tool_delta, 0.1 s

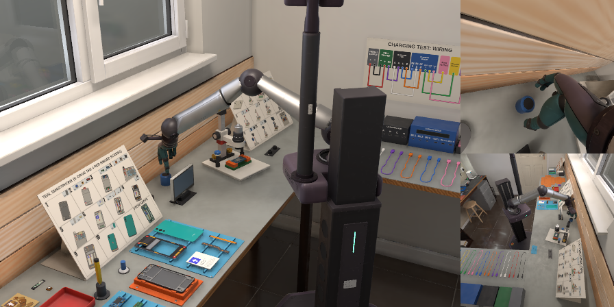R -275 971 2001, 1 100 0, -30 0 96, 79, tips 15 -1 124, 24 94 125, 6 94 125, -10 40 66, -22 39 59. Base. Camera 1053, 0 42 91, 100 1 0

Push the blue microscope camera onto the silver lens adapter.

R501501514500501501499t500500500i500500500m500500500r500500500l500500500
